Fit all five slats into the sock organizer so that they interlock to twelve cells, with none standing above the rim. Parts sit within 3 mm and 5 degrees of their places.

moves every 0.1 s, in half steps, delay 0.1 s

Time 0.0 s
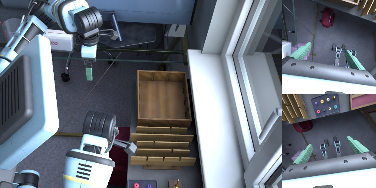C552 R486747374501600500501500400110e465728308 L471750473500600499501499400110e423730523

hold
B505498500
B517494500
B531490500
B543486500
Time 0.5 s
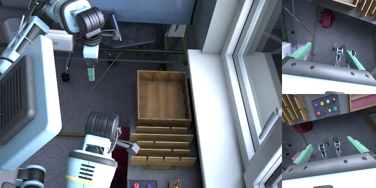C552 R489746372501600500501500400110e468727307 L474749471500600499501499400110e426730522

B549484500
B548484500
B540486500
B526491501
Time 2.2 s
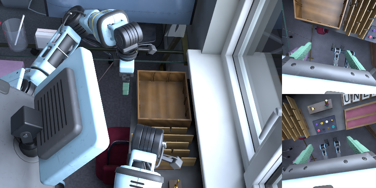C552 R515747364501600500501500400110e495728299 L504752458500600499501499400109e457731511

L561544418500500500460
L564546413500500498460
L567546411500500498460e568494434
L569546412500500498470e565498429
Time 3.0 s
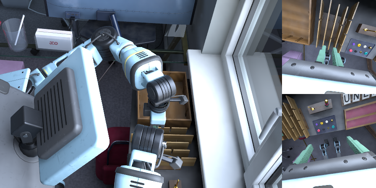C552 R515747364501600500501500400110e495727299 L531773421499600500501500400021e486731483

L545546441
L533536459
L518522478
L509512490
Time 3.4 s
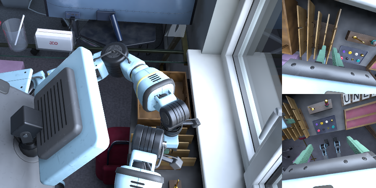C552 R515747364501600500501500400110e495727299 L540783408499600500501500400021e493736469

hold
L502502500
hold
hold
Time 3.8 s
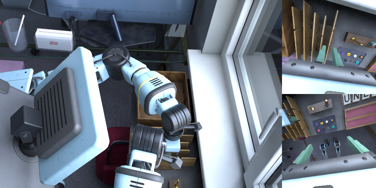C552 R515747364501600500501500400110e495727299 L542785406500600500501500400021e494737468

hold
L496506499
L492516498
L490530500500500502500
L492542500e500516510
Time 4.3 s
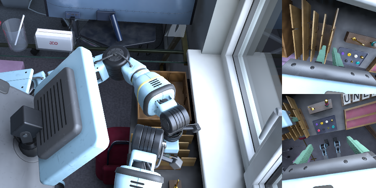C552 R515747364501600500501500400110e495727299 L541787406500600500501500400021e494737468

L496548499e501514506
L498546500498500500500
L500534500
L500520500500500500479
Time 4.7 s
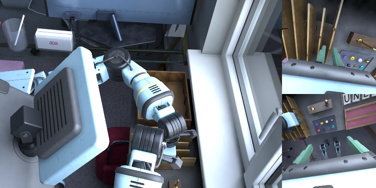C552 R515746364501600500501500400110e495727299 L540797406499600499501499400021e495741470

L500508500
hold
L500500500
hold
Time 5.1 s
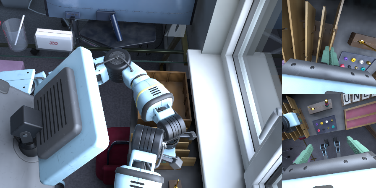C552 R515747364501600500501500400110e495727299 L540799406499600499501499400003e495743470

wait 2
L498498500
L496494499
L494474501
L492452500
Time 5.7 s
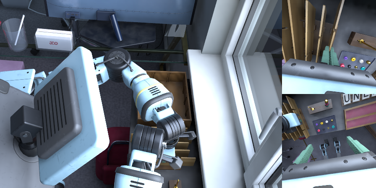C552 R515747364501600500501500400110e495727299 L539798406499600499501499400003e495742470

L494438501
L498432500
L500436502e493468494
L499446506500504500500e493468496
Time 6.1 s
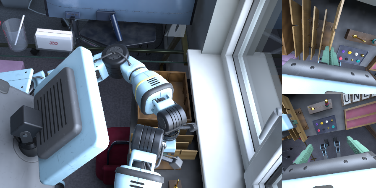C552 R515747364501600500501500400110e495727299 L538784406500600499501499400003e494737470

L499466522500514500500
L498486541500526500500
L496498569500542502500
L494500591500556502500
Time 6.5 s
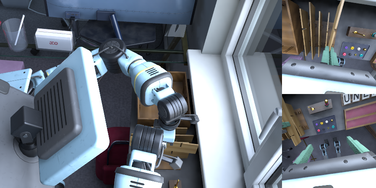C552 R515747364501600500501500400110e495727299 L538778413499600499486499401003e491733473

L492500607500566500500e463516575
L491500615502572500500e455512575
L490502617502574500500e451514573
L491502619501574502500e451518566
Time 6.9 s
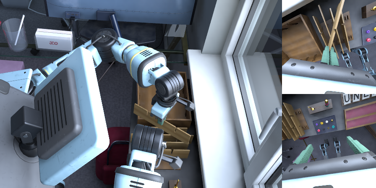C552 R515747364501600500501500400110e495728299 L537778434499600499445499416003e484737489

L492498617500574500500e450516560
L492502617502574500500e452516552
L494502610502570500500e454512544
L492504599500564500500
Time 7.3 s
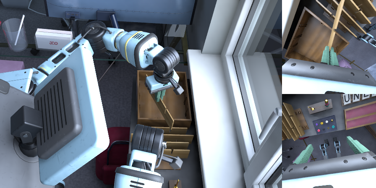C552 R515747364501600500501500400110e495728299 L535778463499600500406499465003e473741502

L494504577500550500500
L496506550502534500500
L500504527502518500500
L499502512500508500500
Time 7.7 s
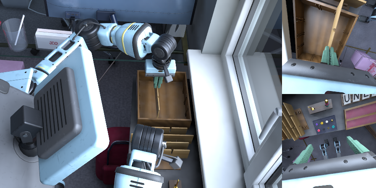C552 R515747364501600500501500400110e495727299 L534779478499600501400499497000e466743509

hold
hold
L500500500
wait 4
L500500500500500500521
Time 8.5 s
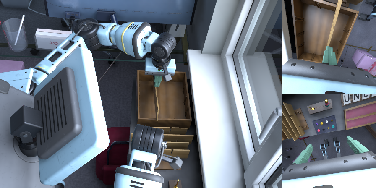C552 R515747364501600500501500400110e495727299 L534779479499600501400499499000e465744509

hold
hold
hold
L500502500498500500500
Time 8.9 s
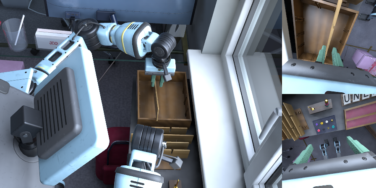C552 R515747364501600500501500400110e495727299 L534779479499600501400499499021e465744509

L500504498490500500500
L500510498482500500500
L500516498471500499500
L499522494466500498500
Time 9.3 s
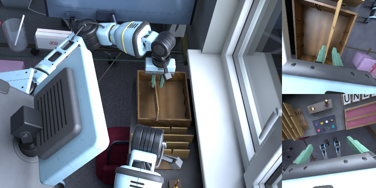C552 R515747364501600500501500400110e495727299 L534781479499600493400499499021e464745510

L500528492469500499500
L500532490480500499500
L500534490490500500500
L500532492
